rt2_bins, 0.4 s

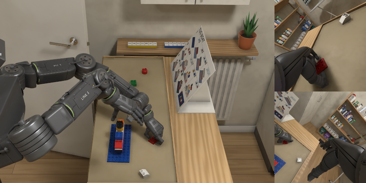R 537 -10 332, 0 0 -100, 100 0 0, 81, tips 13 -10 103, 18 89 104, 3 90 105, -11 90 102, -24 88 86. L 650 181 7, 1 0 -100, -76 64 0, 28, tips 13 -11 90, 13 -67 91, 5 -37 62, -8 -34 56, -18 -33 50. Base. Camera 563 -879 1172, 1 77 -64, 100 0 1

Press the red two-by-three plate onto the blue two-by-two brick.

0 128 128 128 128 128 128 0 128 128 128 128 128 128 128 128 128 128 128 128 128 128 128 128 128 126 128 128 128 188 128 124 128 128 132 128 128 128 128 128 128 128 128 128 128 128 128 128
